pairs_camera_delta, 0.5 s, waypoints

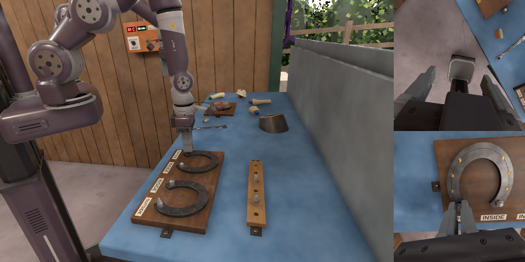R -29 54 717, 7 91 40, -10 41 -91, 12. L -134 -285 1043, 8 91 40, 52 31 -79, 94. Base. Camera 390, -8 -91 -40

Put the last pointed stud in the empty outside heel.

R: position x=+0 y=+3 z=+1 rotation rx=+0.0 ry=+0.1 rz=+0.0 grip=-12 | L: position x=+0 y=+0 z=+0 rotation rx=+0.0 ry=+0.0 rz=-0.1 | base forward=+0 left=+0 turn_left=+0.0
